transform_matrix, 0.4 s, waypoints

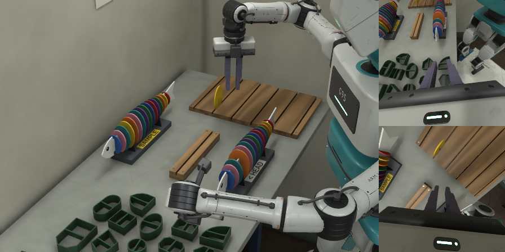R 350 -426 1023, -1 1 -100, -100 4 1, 20. L 522 171 1013, -29 -64 -71, -91 42 0, 30. Base. Camera 707 1312 2007, -10 -83 -54, -99 12 0
right matrix: -0.038 -0.999 -0.007 0.350 -0.999 0.037 0.009 -0.426 -0.008 0.008 -1.000 1.023; gripper: 0.020
left matrix: -0.294 -0.910 -0.293 0.522 -0.644 0.415 -0.643 0.171 0.707 -0.001 -0.708 1.013; gripper: 0.030
base: 0.000 0.000 0.000

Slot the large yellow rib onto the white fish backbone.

right matrix: -0.504 -0.864 -0.005 0.368 -0.864 0.504 0.002 -0.527 0.001 0.005 -1.000 0.999
